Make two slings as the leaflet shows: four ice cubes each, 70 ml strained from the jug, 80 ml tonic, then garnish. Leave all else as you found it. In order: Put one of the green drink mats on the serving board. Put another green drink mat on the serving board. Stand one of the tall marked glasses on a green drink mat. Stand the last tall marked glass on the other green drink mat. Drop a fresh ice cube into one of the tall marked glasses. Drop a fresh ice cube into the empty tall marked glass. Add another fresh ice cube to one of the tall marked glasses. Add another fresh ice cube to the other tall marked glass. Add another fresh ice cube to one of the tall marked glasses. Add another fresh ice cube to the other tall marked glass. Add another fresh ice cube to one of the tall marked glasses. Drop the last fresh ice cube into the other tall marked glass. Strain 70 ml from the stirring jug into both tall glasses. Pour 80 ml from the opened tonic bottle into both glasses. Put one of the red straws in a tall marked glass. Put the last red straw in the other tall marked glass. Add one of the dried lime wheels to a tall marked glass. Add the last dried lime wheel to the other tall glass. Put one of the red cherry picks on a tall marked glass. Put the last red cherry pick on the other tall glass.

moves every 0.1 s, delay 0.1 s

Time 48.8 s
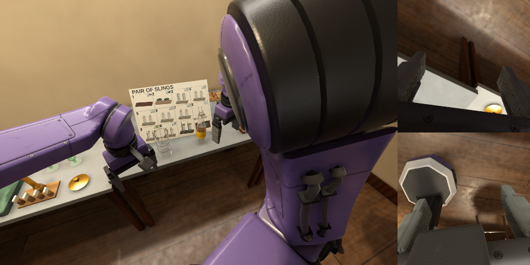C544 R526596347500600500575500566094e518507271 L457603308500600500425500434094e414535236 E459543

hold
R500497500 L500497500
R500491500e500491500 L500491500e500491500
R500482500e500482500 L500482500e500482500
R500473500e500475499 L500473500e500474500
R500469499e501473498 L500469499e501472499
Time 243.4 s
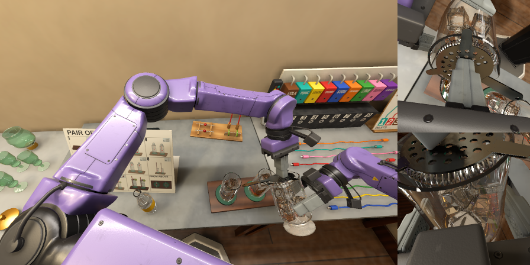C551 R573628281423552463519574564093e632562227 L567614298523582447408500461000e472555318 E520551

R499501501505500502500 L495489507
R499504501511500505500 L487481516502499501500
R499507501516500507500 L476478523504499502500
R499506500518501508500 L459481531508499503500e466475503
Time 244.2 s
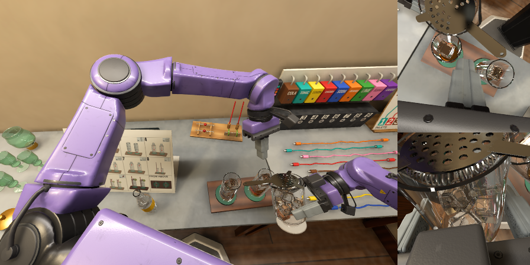C551 R572630281417551477512556582093e633567219 L549606311520589458409501459000e457544319 E520551

R483451501503500502500 L422500538516498509500
R482448502502500501500 L422500538517498509500
R481450506502500502500 L422500538517498509540
R480459515505501503500e499494506 L423500538517498509540
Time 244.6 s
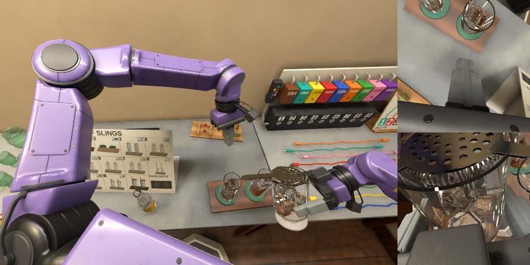C551 R567616281416550480511552585093e634564214 L524606324512596476410501456000e437537317 E520551

R480470526509503504500 L423500539516498509540
R480485539514505506500 L423499539516498510540
R481495548517506507500 L423499539516498510540
R481502554520506508500 L423498538516498510540
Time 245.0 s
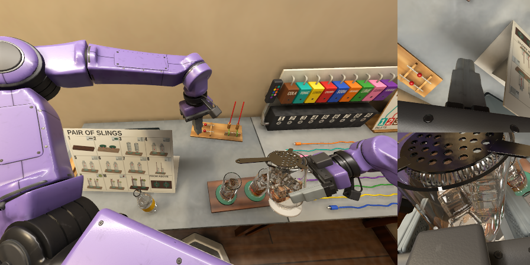C551 R560604289414549487511544589093e634562218 L498606338504600495411501454000e419534310 E520551

R482504557521506508500 L423498538516497510540
R482505558521507507500 L423498538516497510540e463503473
R482506558521507507500 L426497536515498510529
R483510554519506506500 L435498531514498509500
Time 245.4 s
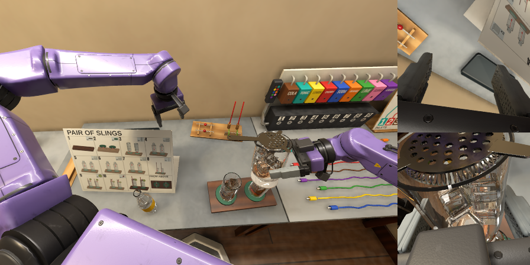C551 R553606308409542503514522596093e632563229 L472605351493599514413501451080e404535301 E520551

R485517550517505505500 L447499525511498507500
R488527542512503503500 L463502518509499505500
R490536536508501502500 L477503511506499504500
R491543529 L489503505
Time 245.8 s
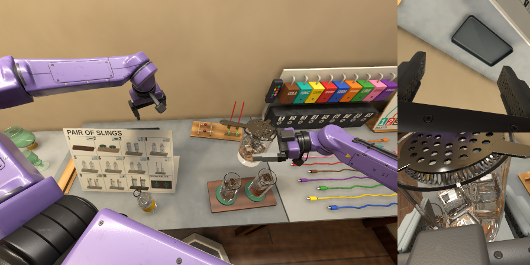C551 R547613327407534517519503598093e627571244 L452605361485595528414501450094e395539293 E520551

R492548525502498501500
R493550523
R493552523500497501500
R492552523500497500500
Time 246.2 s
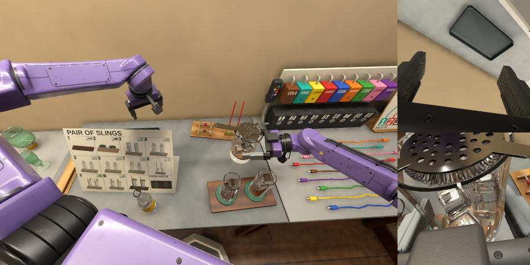C551 R544629336407533515516500599093e619581255 L450606361483594529414500449094e395539293 E520551

R492552522
R493548520500498500500
R494543516
R496533511
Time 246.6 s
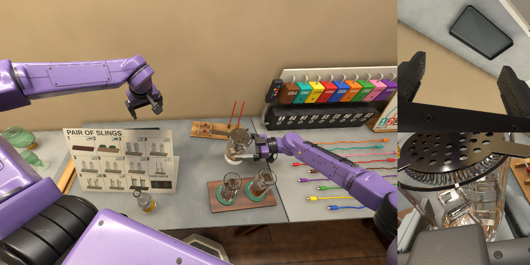C551 R542645343406533512513501599093e610589263 L450606361483594529414500449094e395539293 E520551

R498525505501500500500
R500516501
R500512499501500500510
hold
